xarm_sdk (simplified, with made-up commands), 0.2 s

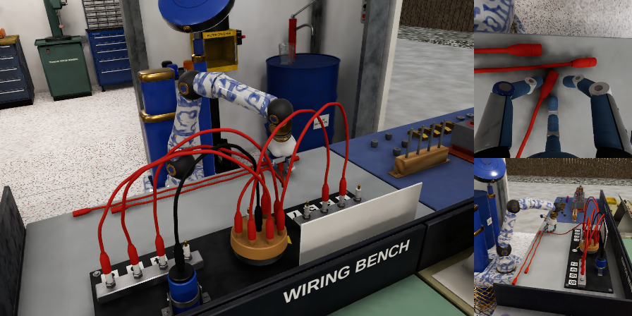R 342 284 22, -33 26 -91, 51 86 6, 37, tips 0 -27 146, 23 14 146, -22 13 146. Base. Camera 1258 -283 592, -82 36 -45, 42 91 -4
arm.set_servo_cartesian([341.8, 283.9, 22.4, 176.5, -24.7, 150.7])
arm.set_gripper_position(223)
arm.move_thumb(0.0, -27.4, 146.5)
arm.move_index(22.7, 13.9, 146.1)
arm.move_middle(-22.3, 13.2, 146.2)
base.move(0.0, 0.0, 0.0)

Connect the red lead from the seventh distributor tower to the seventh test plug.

arm.set_servo_cartesian([341.0, 284.0, 19.3, 176.5, -24.7, 150.6])
arm.set_gripper_position(233)
arm.move_thumb(0.0, -27.2, 146.1)
arm.move_index(22.0, 13.7, 146.3)
arm.move_middle(-24.6, 14.0, 146.4)
